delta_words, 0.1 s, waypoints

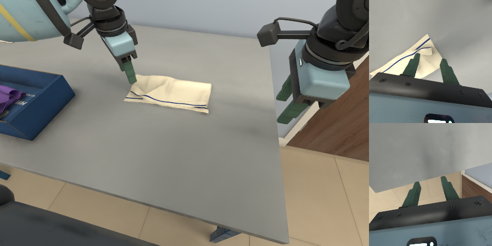R 204 252 240, 2 99 12, 24 -12 96, 49. L -158 285 401, -1 99 11, -55 -9 83, 49. Base. Head 14 52. Camera 366, 0 79 62, 100 0 0

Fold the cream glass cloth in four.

R right 71 up 18 near 41 tipnear 3 tipleft 1 L left 1 up 4 away 11 tipnear 3 ccw 20 tipright 1 B500501500 E500499
